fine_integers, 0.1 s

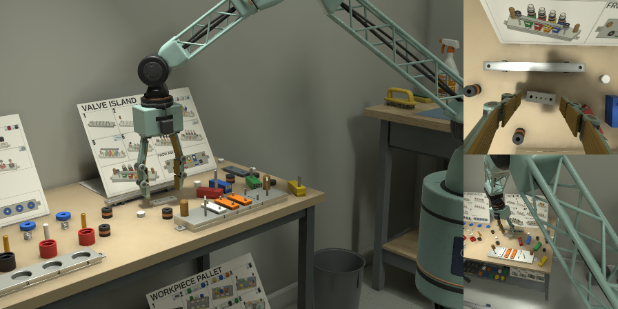R 235 -882 51, 0 1 -100, -73 68 1, 92. Base. Camera 1758 -305 621, -93 -23 -28, -23 97 -2
23482,-88248,5123,12535,-28799,-132,9230,0,0,0

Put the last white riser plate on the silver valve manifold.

23482,-88206,5186,12486,-28786,4,9228,5,2,0
